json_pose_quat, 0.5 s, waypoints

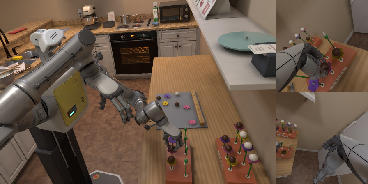R 464 -200 1348, 0 0 -100, 95 -32 0, 104, tips 9 -10 133, 25 112 135, 7 113 135, -11 113 131. L 613 47 938, -4 4 -100, -98 20 4, 23, tips 15 -29 135, 26 -69 135, 6 -68 135, -11 -45 64. Base. Camera 754 -713 1776, -31 79 -53, 95 30 -11
{"right": {"position": [0.464, -0.200, 1.348], "rotation": [0.001, 0.813, 0.582, 0.001], "gripper": 0.104, "thumb": [0.009, -0.010, 0.133], "index": [0.025, 0.112, 0.135], "middle": [0.007, 0.113, 0.135], "ring": [-0.011, 0.113, 0.131]}, "left": {"position": [0.613, 0.047, 0.938], "rotation": [0.003, 0.630, -0.776, -0.026], "gripper": 0.023, "thumb": [0.015, -0.029, 0.135], "index": [0.026, -0.069, 0.135], "middle": [0.006, -0.068, 0.135], "ring": [-0.011, -0.045, 0.064]}, "base": [0.000, 0.000, 0.000]}

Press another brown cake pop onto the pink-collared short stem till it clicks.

{"left": {"position": [0.614, 0.048, 0.937], "gripper": 0.028, "thumb": [0.015, -0.026, 0.135], "index": [0.026, -0.073, 0.136], "middle": [0.006, -0.071, 0.136]}}
